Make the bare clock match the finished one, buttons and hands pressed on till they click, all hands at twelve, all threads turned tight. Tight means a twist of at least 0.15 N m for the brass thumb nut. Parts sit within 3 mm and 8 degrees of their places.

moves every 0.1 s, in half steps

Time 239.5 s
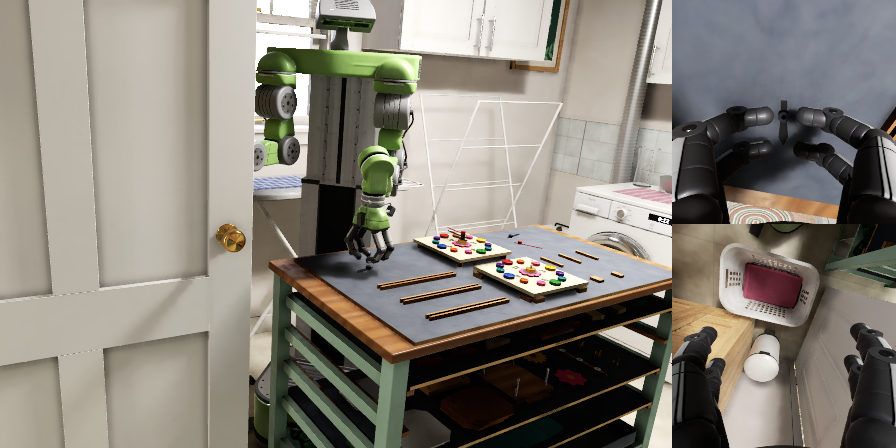C516 R393611643500600500572500431126t518426647i518574647m482574647r482426647e433575703 L528622597500600500572500430018t519517631i518483630m482483630r482518630e541582670

L501522503e502506501
L501528503e501508504
L502526501
L502518501
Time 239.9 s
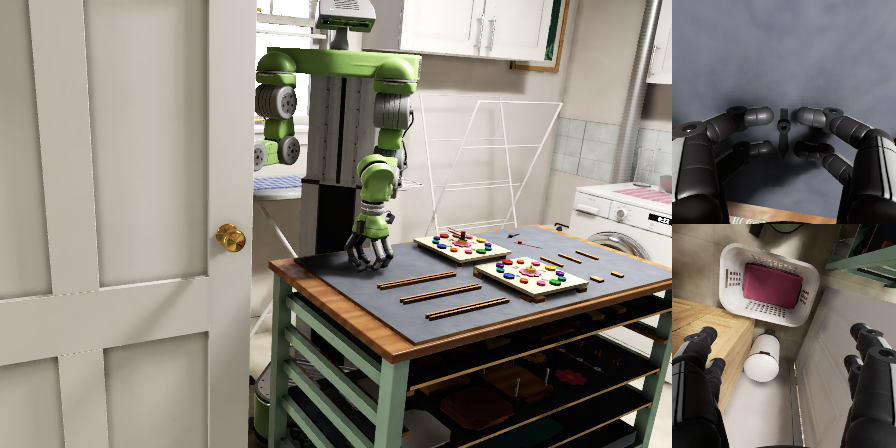C516 R393611643500600500572500431126t518426647i518574647m482574647r482426647e433575704 L528628597500600500571500430018t519517631i518483630m482483630r482518630e541584671

L502510501
L501506503
hold
hold
Lt500494500i500505500m500505500r500496500
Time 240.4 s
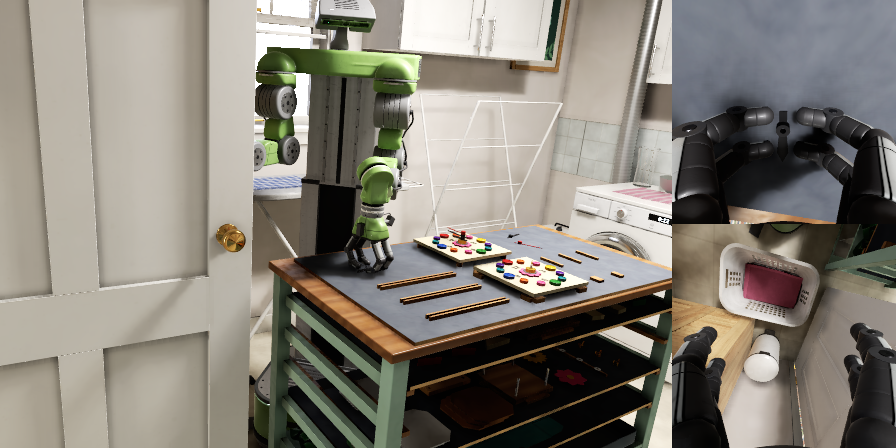C516 R393611643500600500572500431126t518426647i518574647m482574647r482426647e433575704 L529629597500600500571500430018t519517630i518483630m482483630r482517630e541585671

hold
Lr500495500
Lt500497500i500505500m500505500r500495500
Lt500498500i500504500m500504500
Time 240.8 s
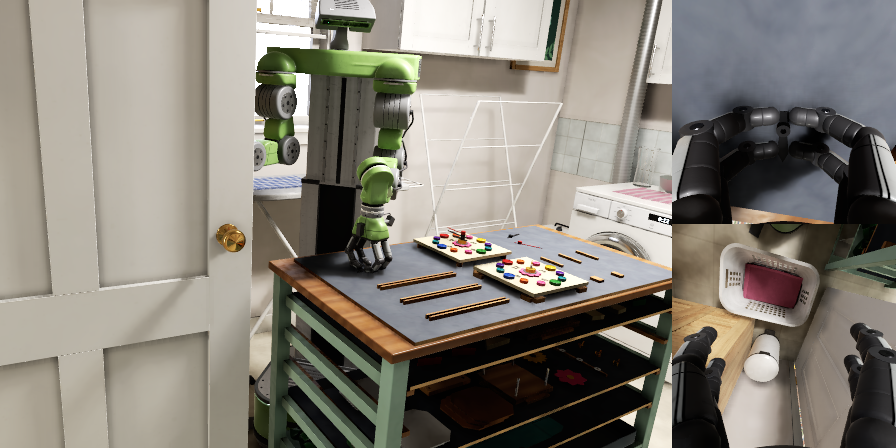C516 R393611643500600500572500431126t518426647i518574647m482574647r482426647e433575703 L528629597500600500571500430006t519511630i518489630m482488630r482512630e541585671

Lt500497500i500504500m500504500r500496500
Lt500497500i500504500m500504500r500496500
Lt500497500i500504500m500499500r500501500
Lt500501500i500501500m500501500r500499500
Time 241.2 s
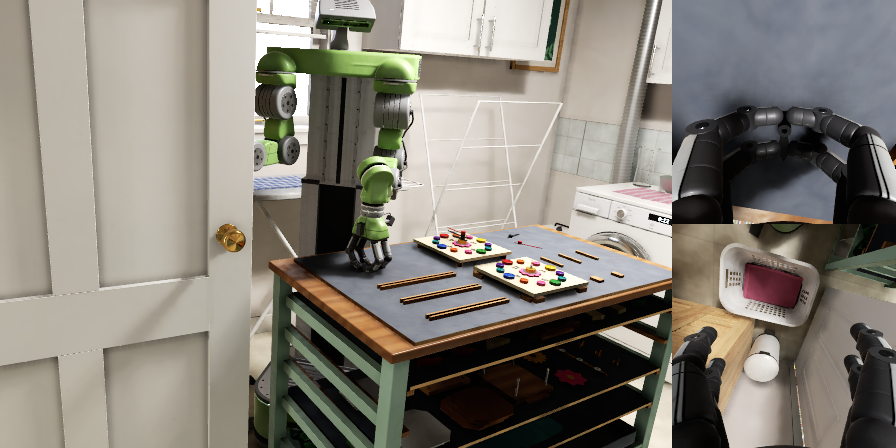C516 R393611643500600500572500431126t518426647i518574647m482574647r482426647e433575703 L528629597500600500572500430002t519509631i518491631m482490631r482511631e541585671

Lt500496497i500508495m500508495r500492495
Lt500491494i500515490m500515491r500485491
L501498503t500487491i500519486m500520486r500480486
L501488503
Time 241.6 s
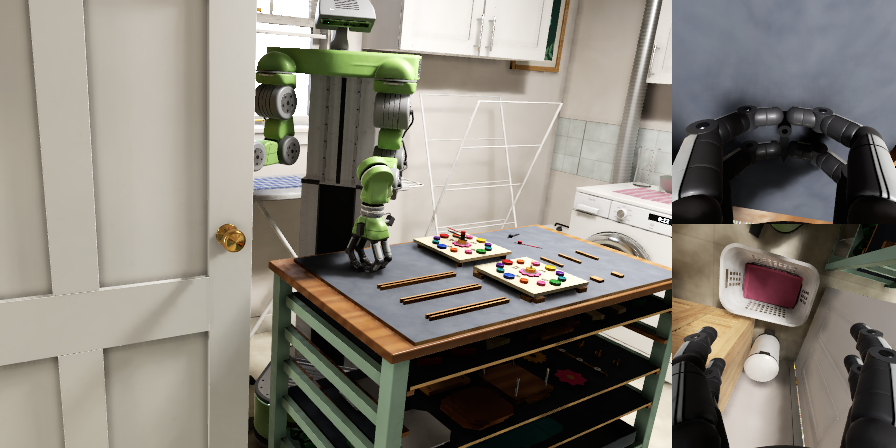C516 R393611643500600500572500431126t518426647i518574647m482574647r482426647e433575703 L528629598500600500572500430002t519509630i518491630m482490630r482511630e541585671

L506476500500496500500m500520487
L532470494500474500500
L563470488500448500500
L592476486500422500500
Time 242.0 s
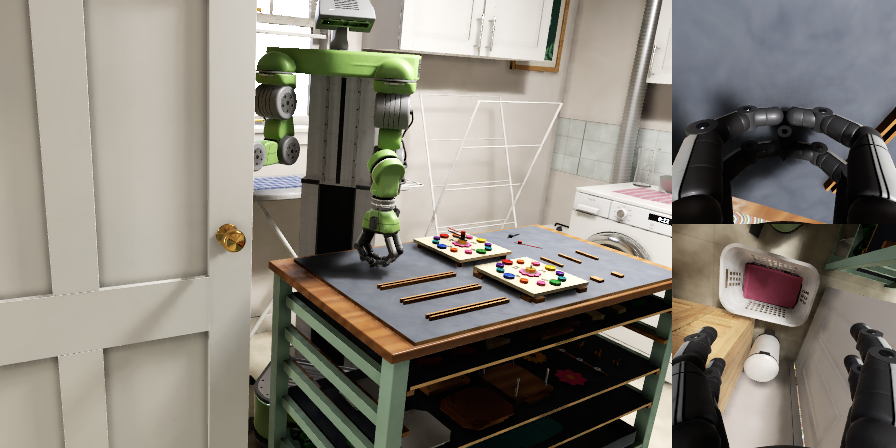C516 R393611643500600500572500431126t518426647i518574647m482574647r482426647e433575704 L537623596500600500587500450002t519509630i518491630m482490631r482511630e543581670

L605482484500406500500
L605486484500400500500
L599488488500398500500
L594488493501398498500
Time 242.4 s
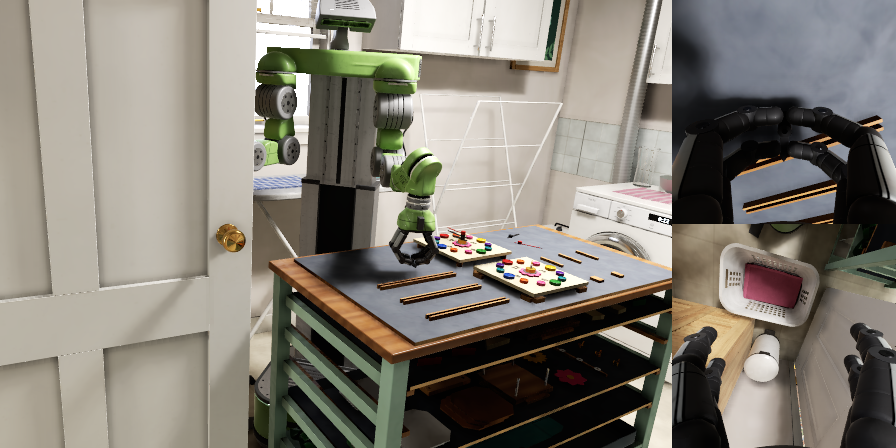C516 R393611643500600500572500431126t518426647i518574647m482574647r482426647e433575704 L558621593499600500598501520002t519509630i518491630m482490631r482511631e550575668

L590488498501398498500
L585486498499398497500e531482490
L582488501498398499500
L579490504500398500500
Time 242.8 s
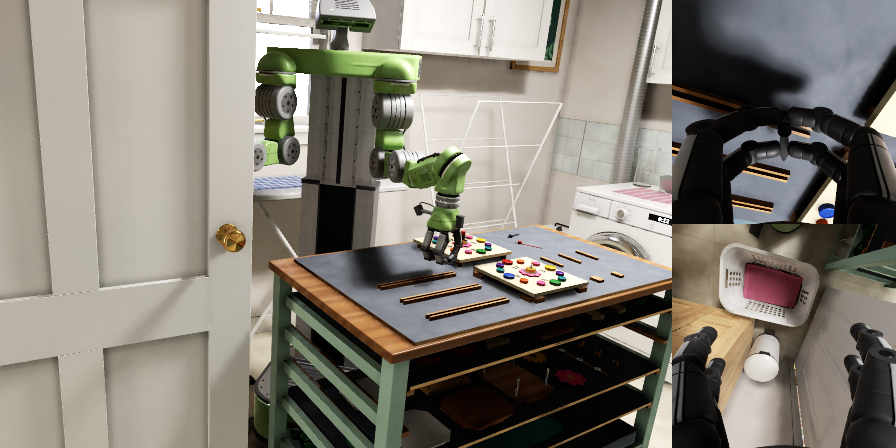C516 R393611643500600500572500431126t518426647i518574647m482574647r482426647e433575704 L576618592499600500559500581002t519509630i518491630m482490631r482511630e557571666

L576488506501398498500
L571490508501398498500e528488493
L569490509499398497500e528494493
L565488508498398499500e528496493
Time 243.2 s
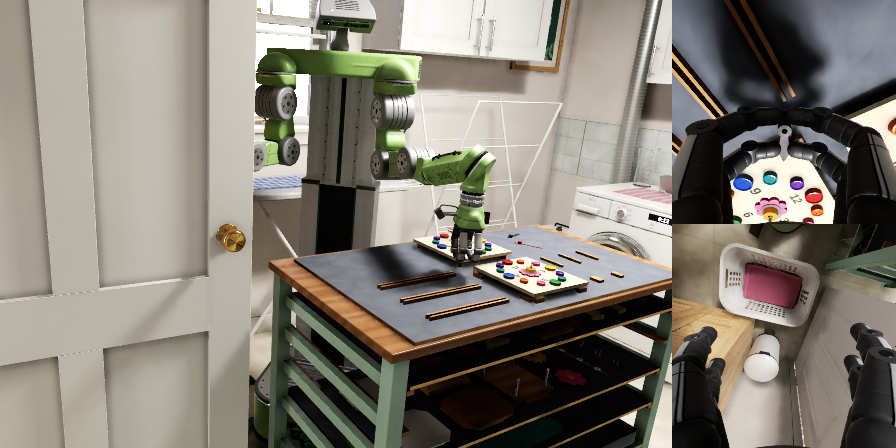C516 R393610643500600500572500431126t518426647i518574647m482574647r482426647e433576703 L591617593500600500489500599002t519509630i518491630m482490631r482511630e563567664

L563486507500398500500e529490491
L561490509500398500500e530492487
L559488506501398498500e528490487
L561488502501396498500e529490485
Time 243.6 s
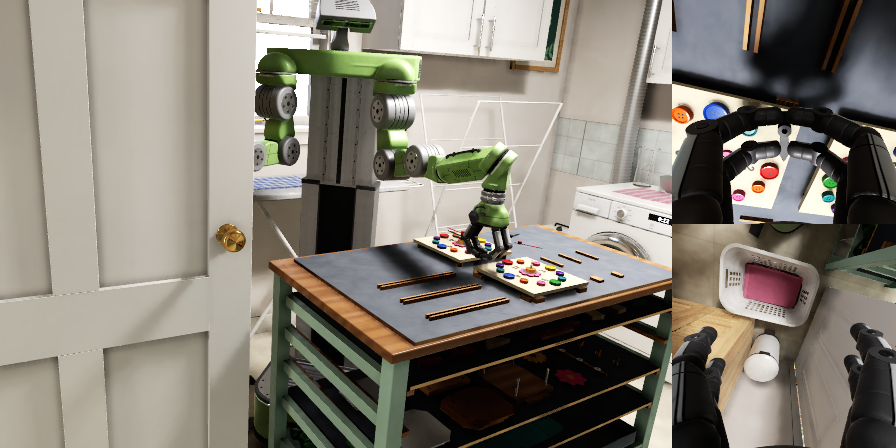C516 R393610643500600500572500431126t518426647i518574647m482574647r482426647e433575703 L604614594499600500425499567002t519509630i518491630m482490631r482511630e569565662

L559486500501396498500e532490482
Re499498497 L563488497500398500500e534492480
Re499496497 L566488493498398499500e538490477
L572486489499398497500
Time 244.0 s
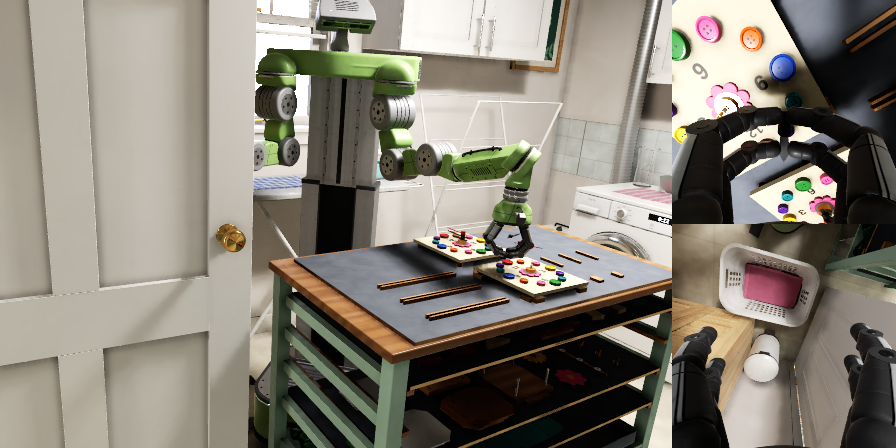C516 R393610643500600500573500431126t518426647i518574647m482574647r482426647e433575704 L618612593499600500400499498002t519509630i518491630m482490631r482511630e577562658

L574486488501402498500
L568492488499420497500
L556502490499444497500
L532504494498472499500
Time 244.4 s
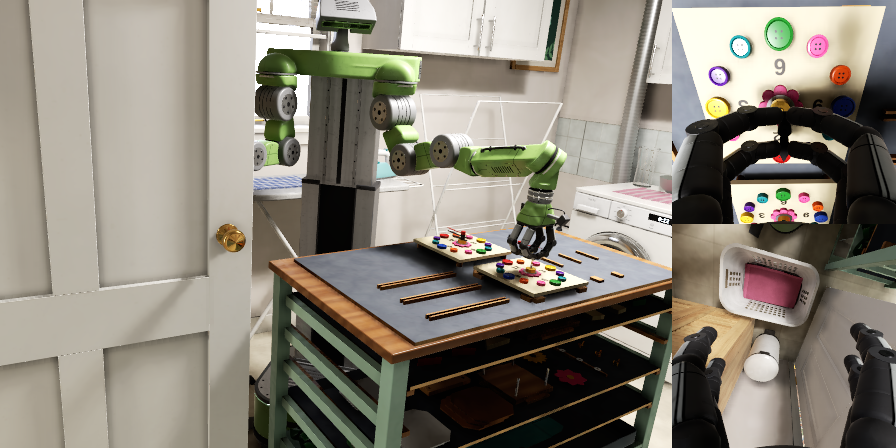C516 R393610643500600500573500431126t518426647i518574647m482574647r482426647e433575704 L631612590499600501414500450002t519509630i518491630m482490631r482511630e586555653

L509498499498490499500
hold
L497498503
hold
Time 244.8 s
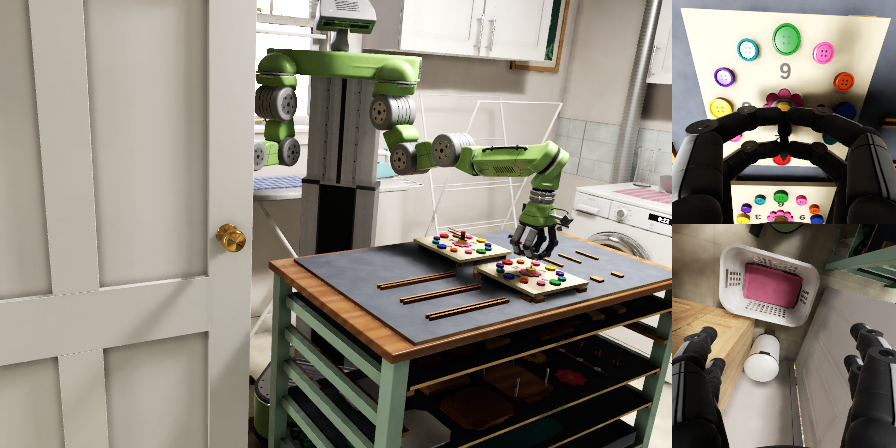C516 R393610643500600500572500431126t518426647i518574647m482574647r482426647e433575704 L631612590499600500415500448002t519509630i518491630m482490631r482511630e587554652

hold
L499502502498504499500
L499506504e498514499
Re499498497 L499510504501504498500e499522497
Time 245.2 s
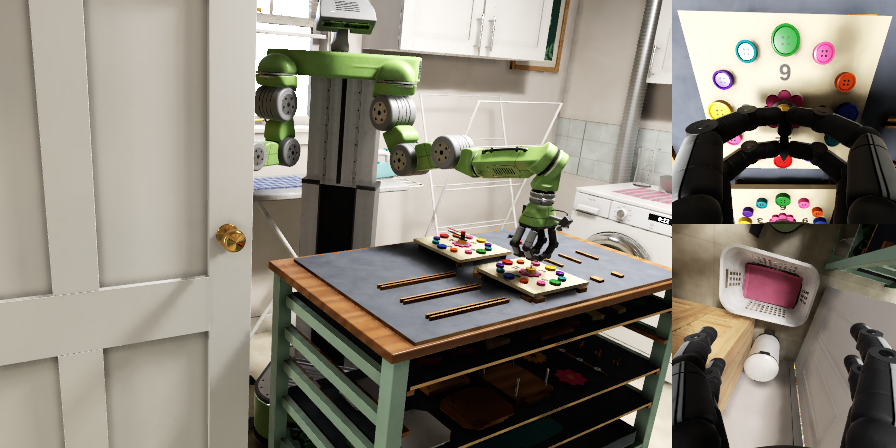C516 R393610643500600500573500431126t518426647i518574647m482574647r482426647e433575704 L632613590500600500414500450002t519509630i518491630m482490631r482511630e587556653

L499512504
L499514504500500500500
L499514504
L499510502
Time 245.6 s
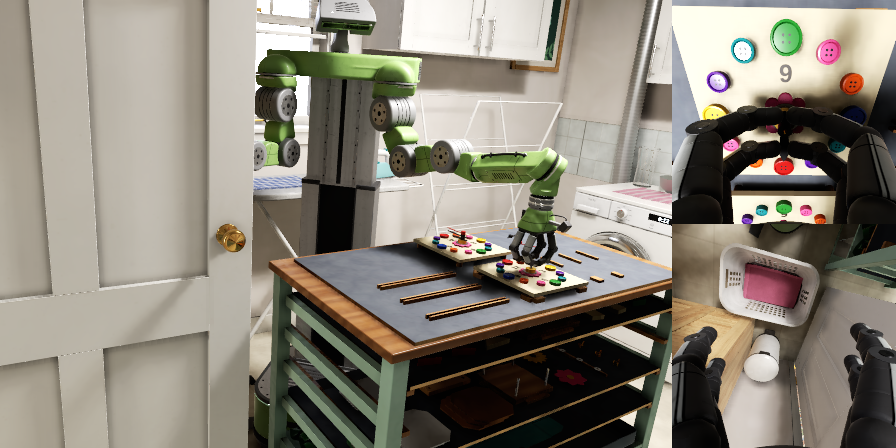C516 R393610643500600500572500431126t518426647i518574647m482574647r482426647e433575704 L632616590500600500413500450002t519509630i518491630m482490631r482511630e587559653

L499504502
L497502501
L497506503
Li500520485r500480487
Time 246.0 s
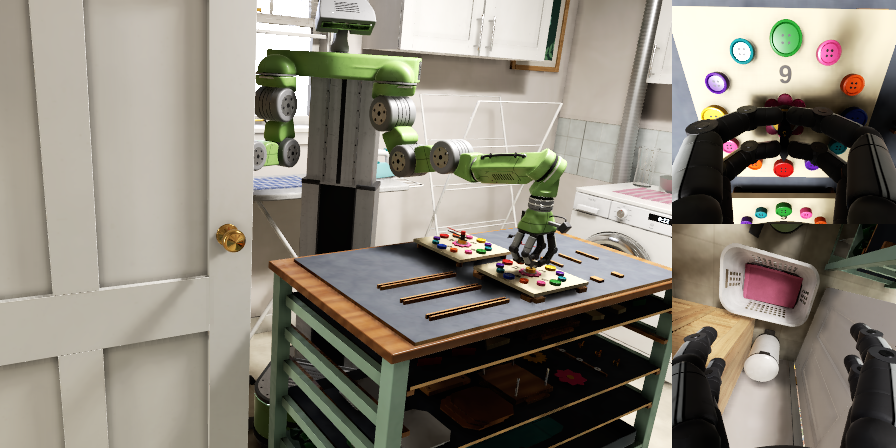C516 R393610643500600500572500431126t518426647i518574647m482574647r482426647e433575704 L632617590500600500413500450002t519509630i518491630m482490631r482511630e587559653

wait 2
L497504503
L496502505
hold
L497502501
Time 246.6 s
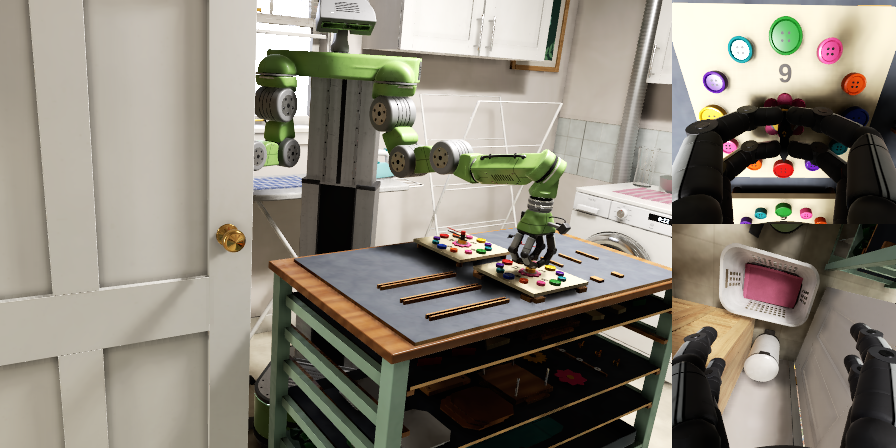C516 R393610643500600500572500431126t518426647i518574647m482574647r482426647e433575704 L631617590500600500413500450002t519509630i518491630m482490631r482511631e586559653

hold
L500496500
hold
L501496503
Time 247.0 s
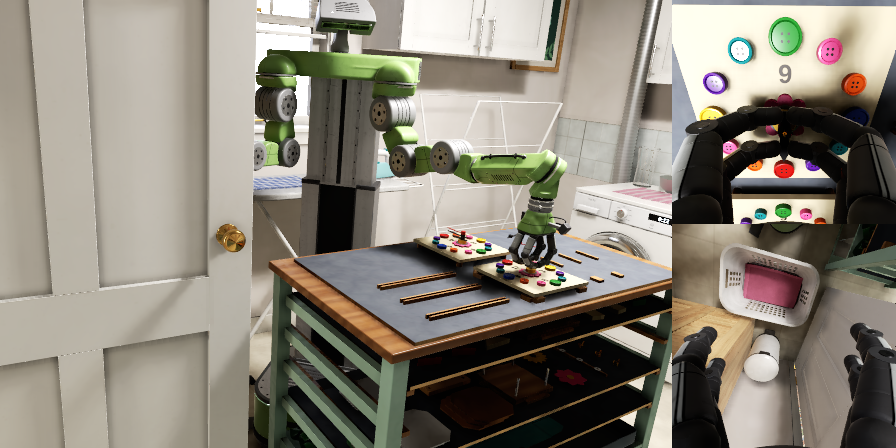C516 R393610643500600500572500431126t518426647i518574647m482574647r482426647e433575704 L632617590500600500413500450002t519509630i518491630m482490631r482511631e587559652

hold
L502496505
L500498506
L498498506
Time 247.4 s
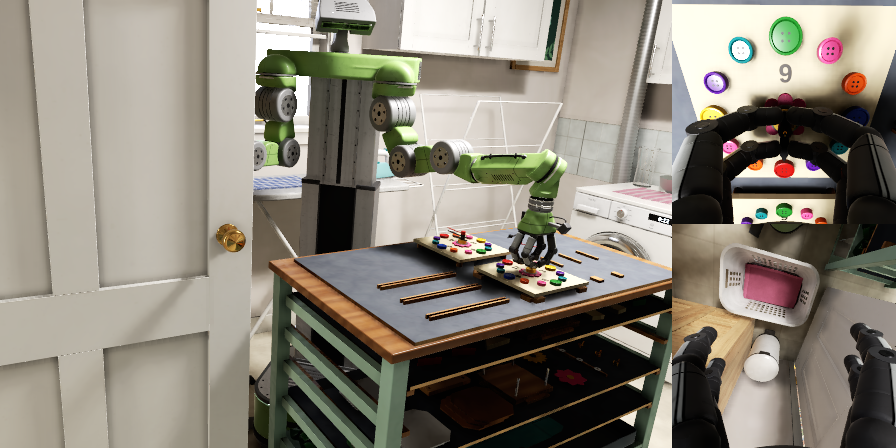C516 R393610643500600500572500431126t518426647i518574647m482574647r482426647e433575704 L632617590500600500413500450002t519509630i518491630m482490631r482512631e587559653

L494498504
hold
L497498501
L500498500
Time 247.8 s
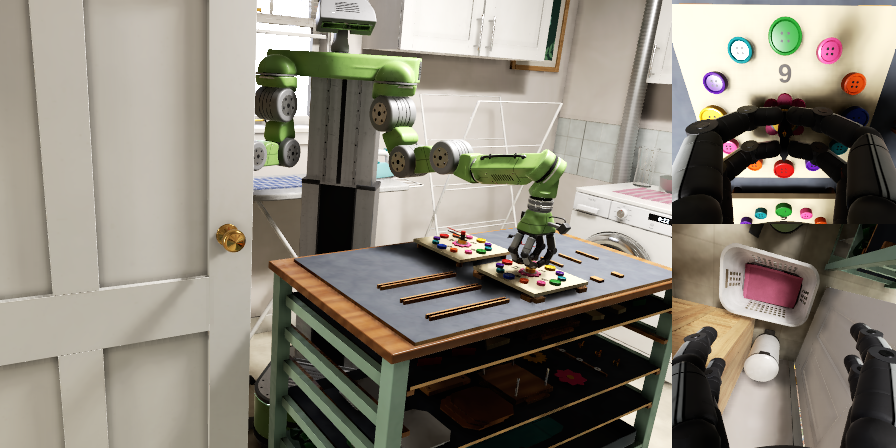C516 R393610643500600500573500431126t518426647i518574647m482574647r482426647e433575704 L631617590500600500413500450002t519509630i518491630m482490631r482512631e586559653

L500500500
hold
L499500502
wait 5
L497496503
hold
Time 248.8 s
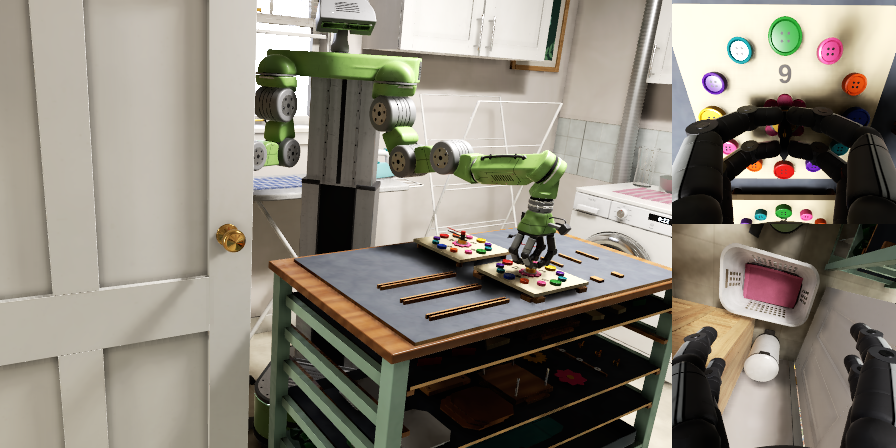C516 R393610643500600500572500431126t518426647i518574647m482574647r482426647e433575704 L632617590500600500413500450002t519509630i518491630m482490631r482511631e586559653

hold
hold
L499502504
L499506504
L499510504
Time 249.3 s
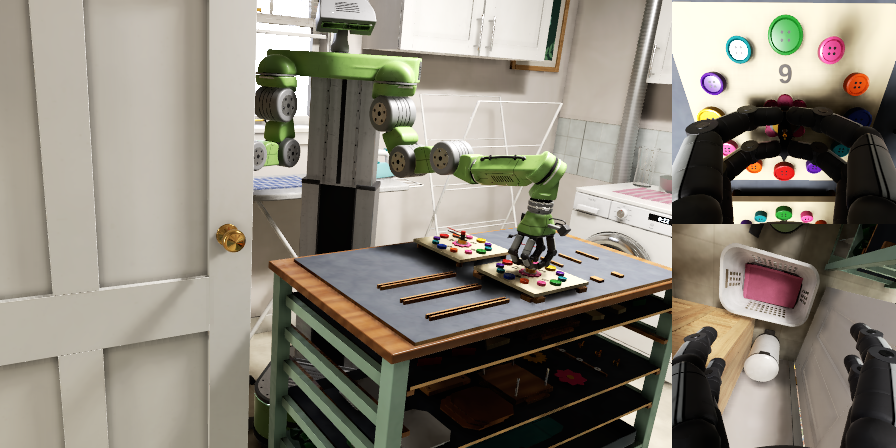C516 R393610643500600500572500431126t518426647i518574647m482574647r482426647e433575704 L632618590500600500413500450002t519509630i518491630m482490631r482512631e586560653

L497512503
L497518503
L497520503
L497522503
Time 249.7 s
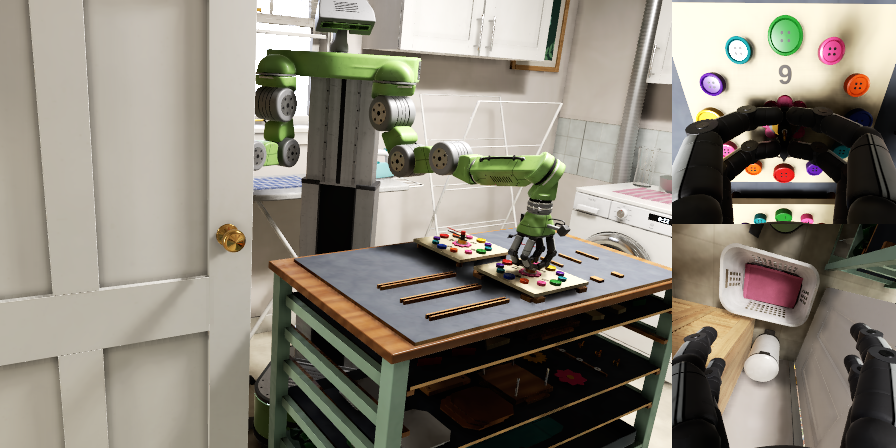C516 R393610644500600500572500431126t518426647i518574647m482574647r482426647e433575704 L632619590501600499413500450002t519509630i518491630m482490631r482512631e586560653

hold
hold
L499510504t500494496i500511493m500510494r500489494
L499500504t500500501i500501500m500501500r500499500e500504500
L499498504t500501500i500499500m500499500r500501500e498504499
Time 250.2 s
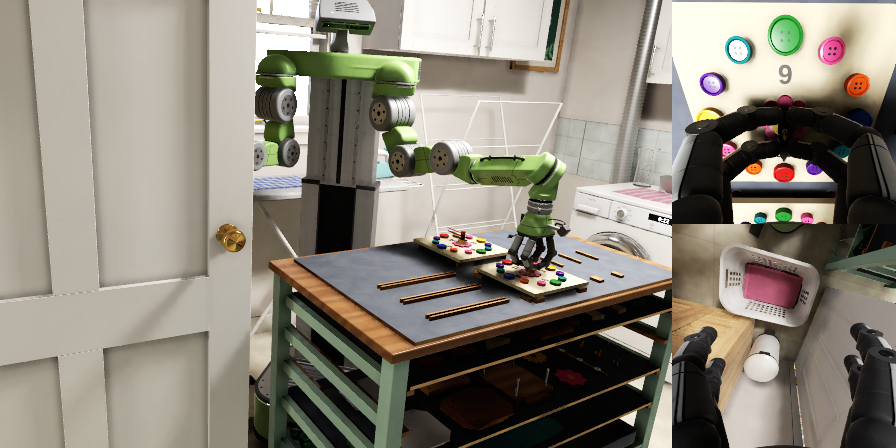C516 R393611643500600500573500431126t518426647i518574647m482574647r482426647e433575703 L632619590500600500413500450002t519509630i518491630m482490631r482512631e586560653

Lt500502500i500498500m500498500r500502500e498504499
Lt500503500i500497500m500497500r500503500
Lt500506500i500493500m500494500r500506500
Lt500507500i500492500m500493500
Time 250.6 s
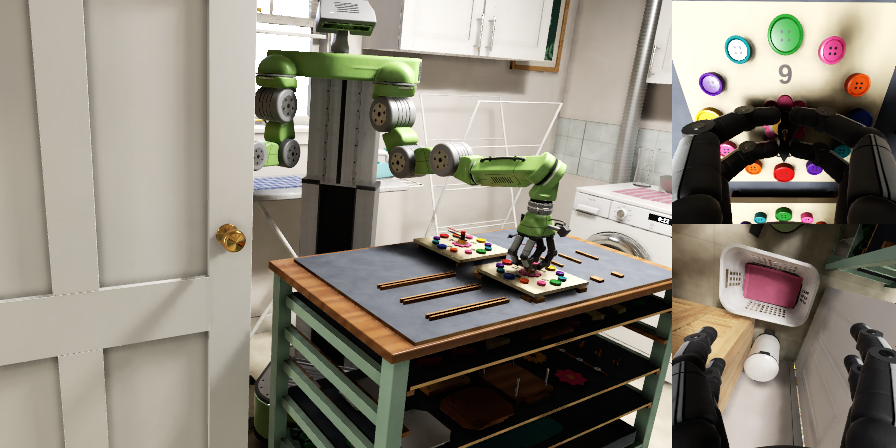C516 R393610643500600500572500431126t518426647i518574647m482574647r482426647e433575704 L632619590500600500413500450008t519512630i518488630m482487631r482514631e586561653

Lm500495500
hold
L499492504i500499500
L500464511500504500500e501490503
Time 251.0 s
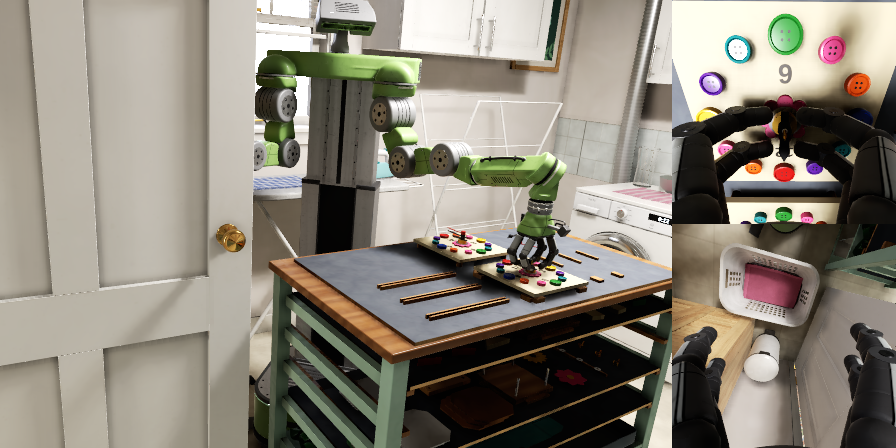C516 R393610643500600500572500431126t518426647i518574647m482574647r482426647e433575704 L632618590500600500413500450020t519518630i518482630m482482631r482518631e586561653

L508440526500510500500e503484510
L524452564500522500500e505500535
L542486604500532500500e507524560
L551508626500540500500e509538571
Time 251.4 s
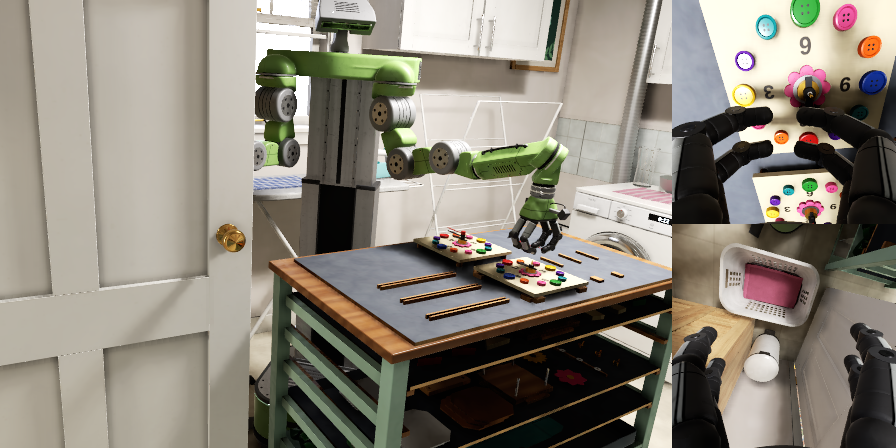C516 R393611643500600500572500431126t518426647i518574647m482574647r482426647e433575704 L636611602501600500407500463020t519518630i518482630m482482631r482518631e587562660

L554514629500544500500e508538568
L551516628502548501500
L546516628502552501500
L535516629502554501500
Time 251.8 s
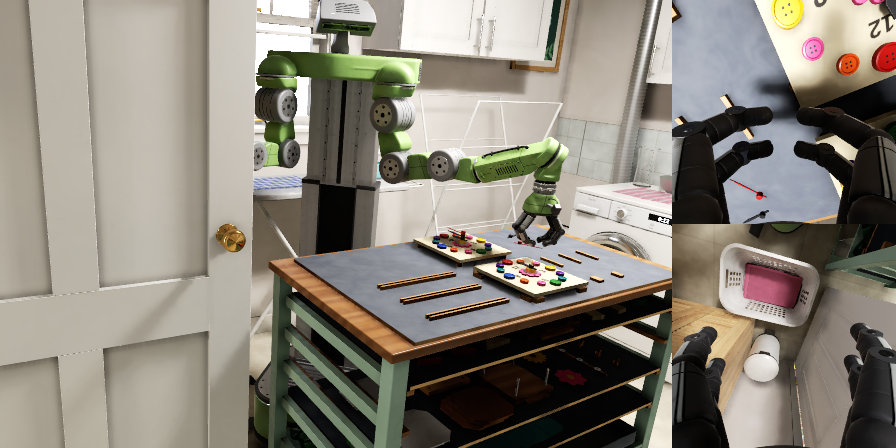C516 R393610643500600500573500431126t518426647i518574647m482574647r482426647e433575704 L647614628500600499400500496020t519518630i518482630m482482631r482518631e588569675

L526516630502554501500
L516514631502554501500
L508512630502554501500
L501512630502552501500
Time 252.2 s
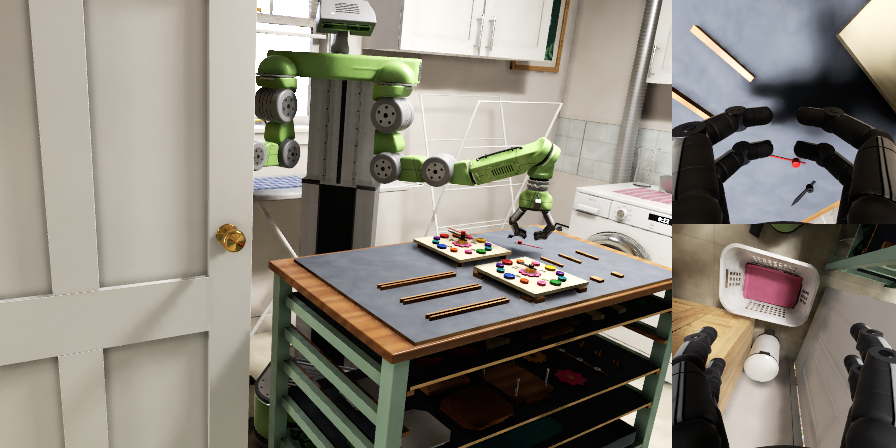C516 R393610643500600500572500431126t518426647i518574647m482574647r482426647e433575703 L651617654500600499406500534020t519518630i518482630m482482631r482518631e585576688

L499514629503548499500
L499514629502544501500
L498516626502540501500
L498518609502530501500
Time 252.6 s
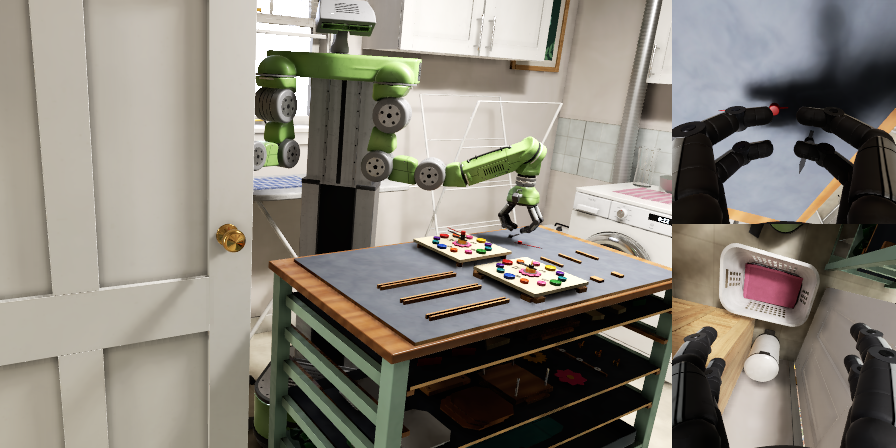C516 R393610643500600500572500431126t518426647i518574647m482574647r482426647e433575703 L651620681500600499422501562020t519518630i518482630m482482631r482518631e580581699

L498520584502520501500
L499512546502510501500
L498504518500504500500
hold
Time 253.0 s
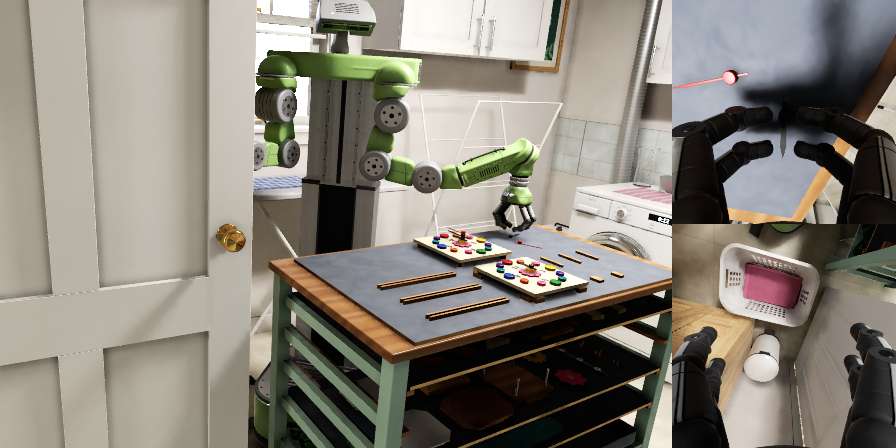C516 R393610643500600500572500431126t518426647i518574647m482574647r482426647e433575703 L651622692500600500428500570020t519518630i518482630m482482631r482518631e579584703

hold
hold
hold
L502500501
hold
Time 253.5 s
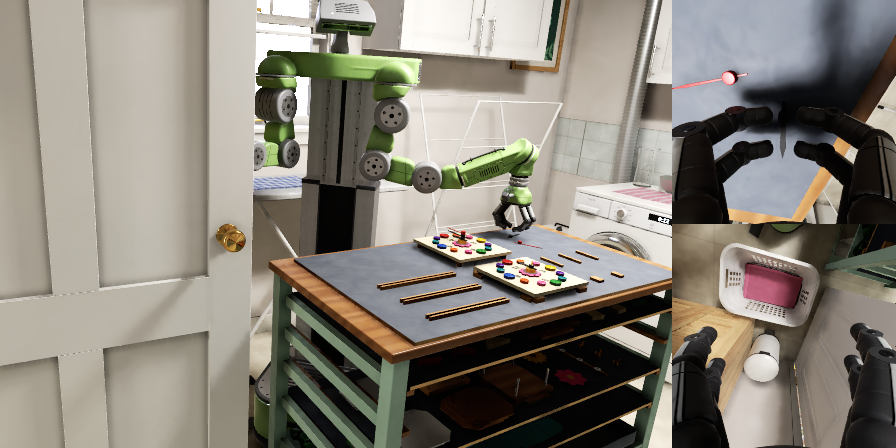C516 R393610643500600500573500431126t518426647i518574647m482574647r482426647e433575703 L651622692500600500428500570020t519518630i518482630m482482631r482518631e579584703

hold
hold
L499510502
L499522504e494504500
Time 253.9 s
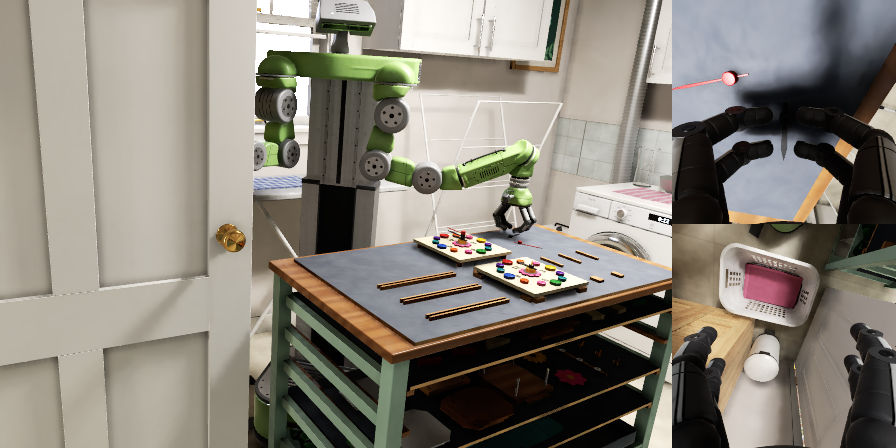C516 R393610643500600500572500431126t518426647i518574647m482574647r482426647e433575703 L651624692500600500428500570020t519518630i518482630m482482631r482518631e579585702

L499528504502502501500
L499526504
L499520502
L499510502
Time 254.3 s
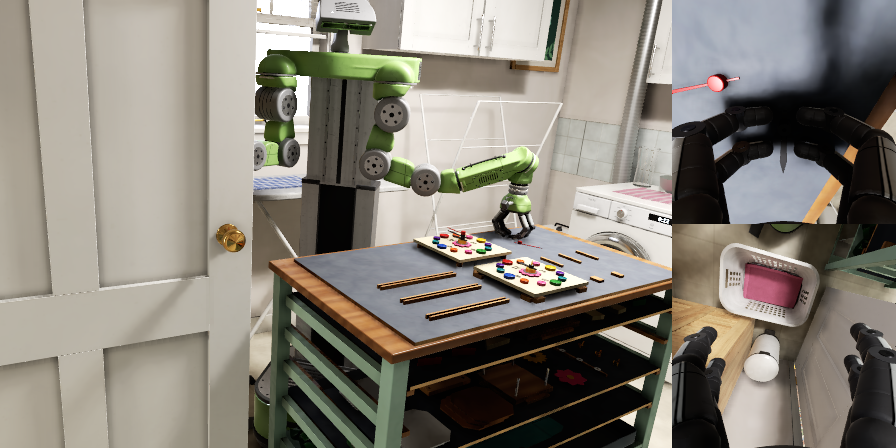C516 R393610643500600500572500431126t518426647i518574647m482574647r482426647e433575703 L651629692500600501429499570020t519518630i518482630m482482631r482518631e578587703

L499504502
hold
hold
L499504502t499495500i500505500m500505500r500495500
hold
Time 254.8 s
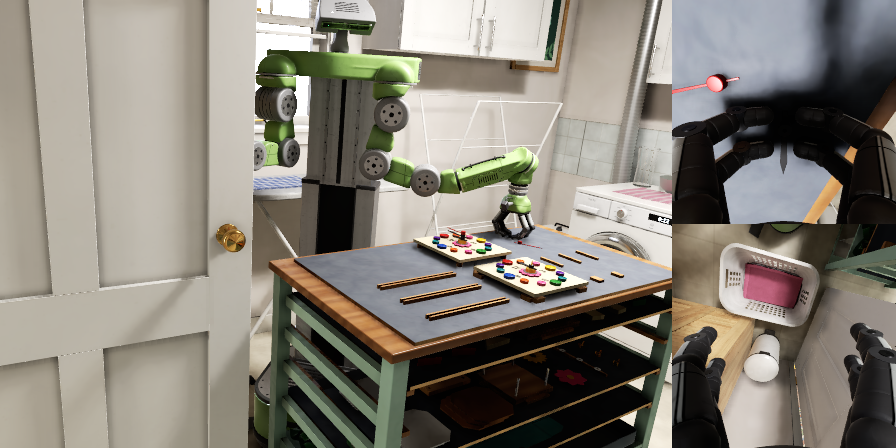C516 R393611643500600500572500431126t518426647i518574647m482574647r482426647e433575703 L651629692500600501429500570016t519516630i518484630m482484630r482516630e578587702

hold
L499502502t500497500i500504500m500505500r500495500
Li500504501m500504501r500495501
Lt500497501i500504501m500504501
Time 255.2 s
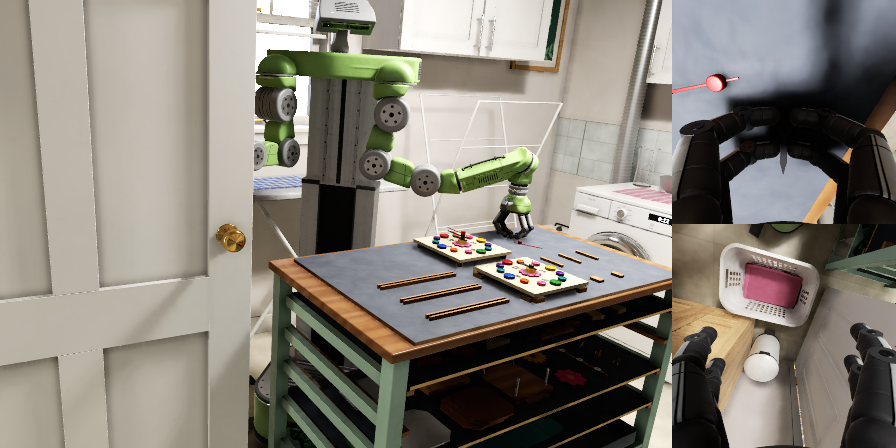C516 R393611643500600500572500431126t518426647i518574647m482574647r482426647e433575703 L651629692500600501429500570007t518512630i518489630m482489630r482510630e578587703

Lt500497500i500504500m500505500r500495500
Lt500496500i500505500m500505500r500495500
Lt500496500i500505500m500505500r500495500
Lt500496500m500500499r500500499
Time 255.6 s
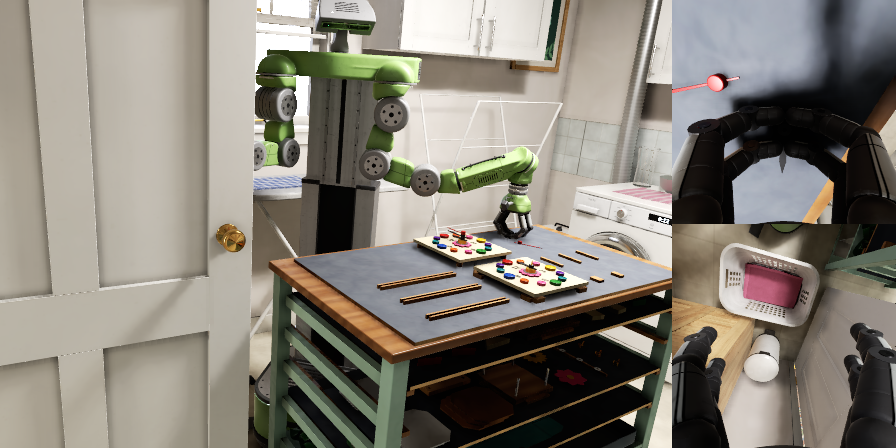C516 R393611643500600500572500431126t518426647i518574647m482574647r482426647e433575703 L651629692500600501429500570000t518508631i518493631m482491632r482508632e578587702

Lt500499499i500503498m500504497r500496497
L499502502t500494495i500511492m500512492r500488492
L499492502t500490492i500518487m500518488r500481488
L497478497498498499500t500488491i500520486m500521486r500479486
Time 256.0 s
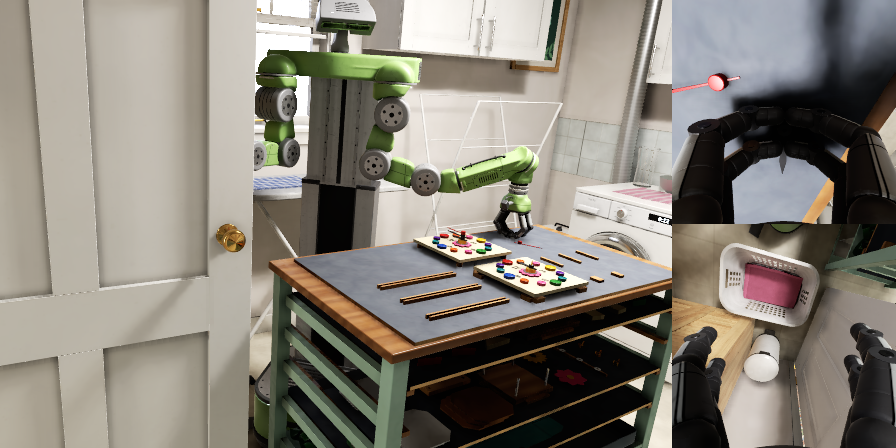C516 R393610643500600500572500431126t518426647i518574647m482574647r482426647e433575703 L651628692500600500429500570000t518508630i518493631m482491631r482508631e578587703

L493470472498492499500
L488470443500484500500i500520485r500479485
L484474414500474500500
L479478395500464500500
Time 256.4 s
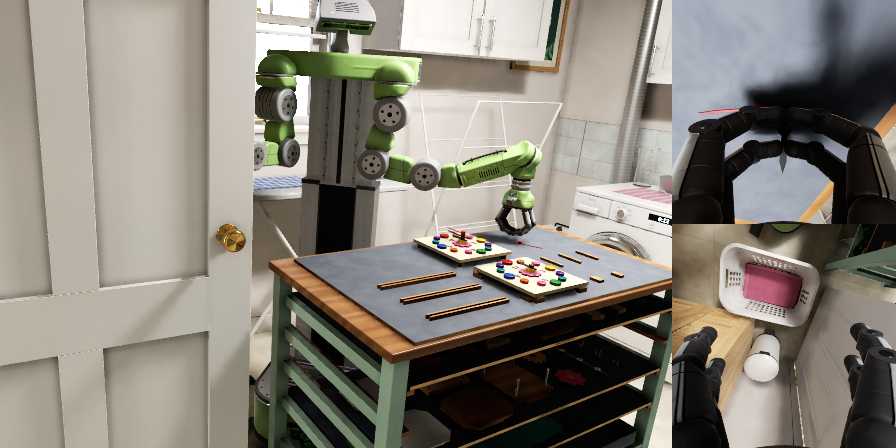C516 R393610643500600500572500431126t518426647i518574647m482574647r482426647e433575703 L648622678500600500420500560000t518508631i518493631m482492631r482509631e577581699

L476482386500456500500e502480463
L475482383498452499500e506486458
L475482383498450499500e509484456
L475480383498448499500
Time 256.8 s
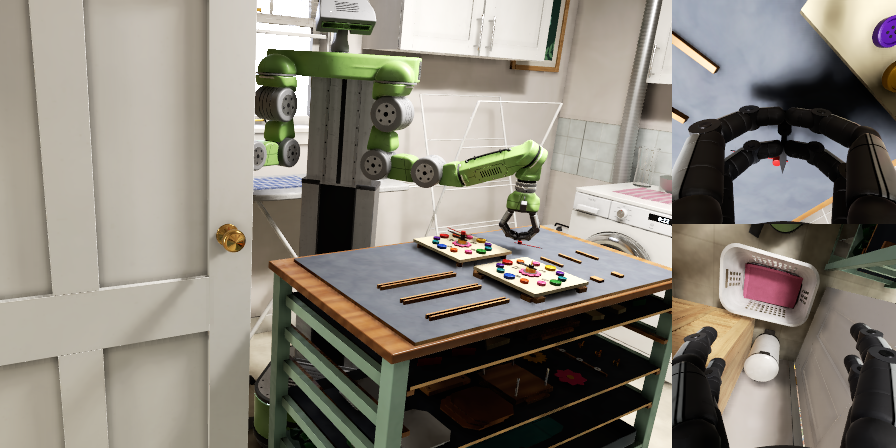C516 R393610643500600500573500431126t518426647i518574647m482574647r482426647e433575703 L644619653500600501404500529000t518508631i518493631m482492631r482509631e578577691

L475482383497446501500
L473482383498446499500
L474482381498446499500
L474480381498448499500
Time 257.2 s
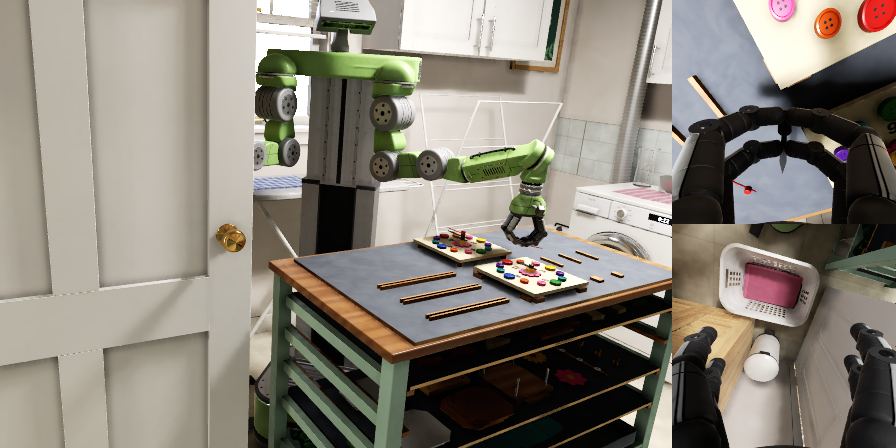C516 R393610643500600500572500431126t518426647i518574647m482574647r482426647e433575704 L638615628500600501400500490000t518508631i518493631m482492631r482509631e581569679

L475480379498450499500e516466429
L477480379498452499500e518476424
Re499498497 L477482379496456499500e518484419
L478482382496460499500
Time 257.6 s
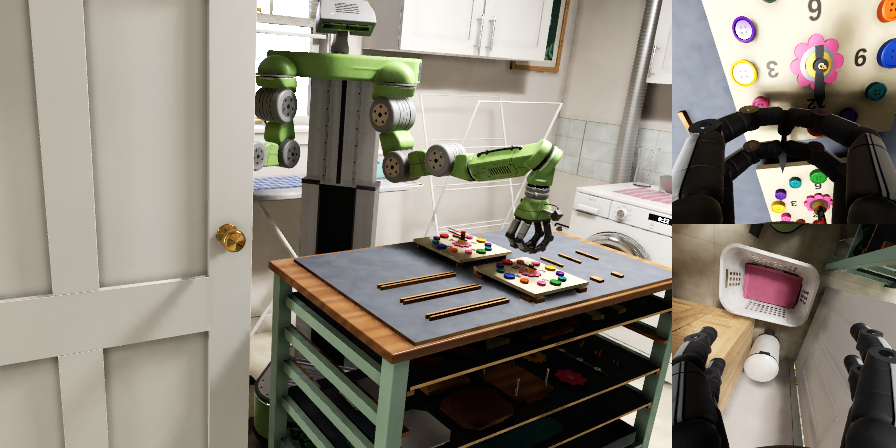C516 R393611643500600500573500431126t518426647i518574647m482574647r482426647e433575704 L633612603500600501409500459000t518508631i518493631m482492631r482509631e585563663

L482490405498472499500
L488498432498482499500
L495502466
hold
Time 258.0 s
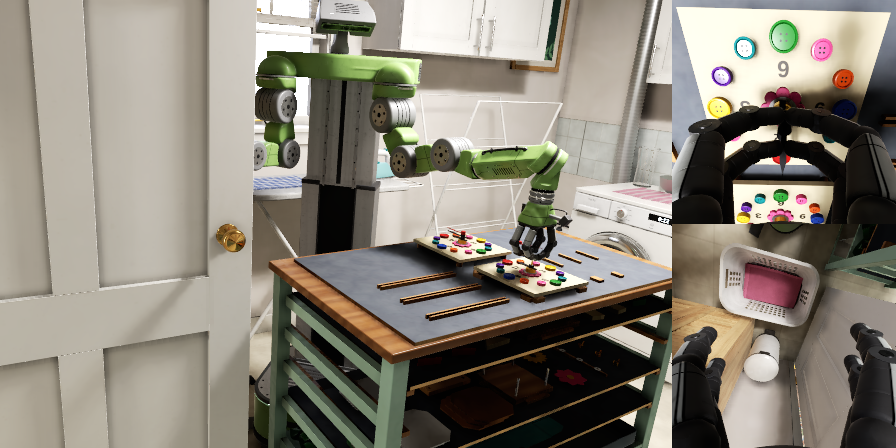C516 R393611643500600500573500431126t518426647i518574647m482574647r482426647e433575704 L631612590500600501414500449000t518508631i518493631m482492631r482509631e586557652

hold
hold
hold
hold
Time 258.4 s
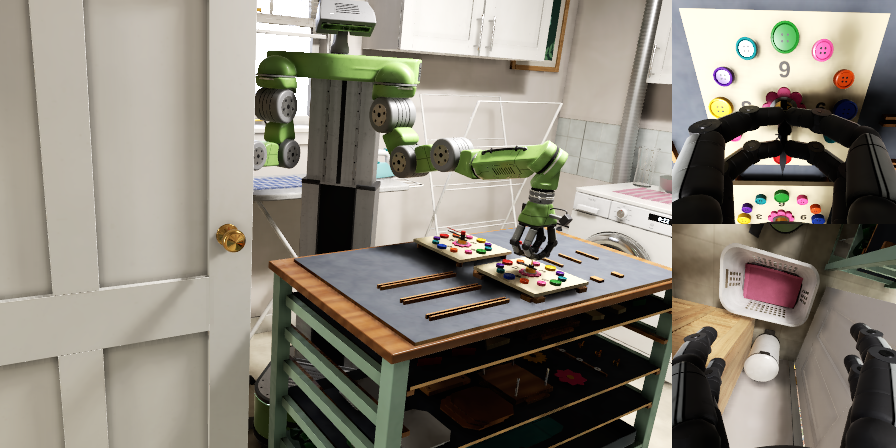C516 R393610643500600500572500431126t518426647i518574647m482574647r482426647e433575704 L631612590500600500414500449000t518508631i518493631m482492631r482509631e586558652

L499502502498496499500
L501504504498494499500e500510500
Re499498497 L501506504e501518498
L499508504e501516496
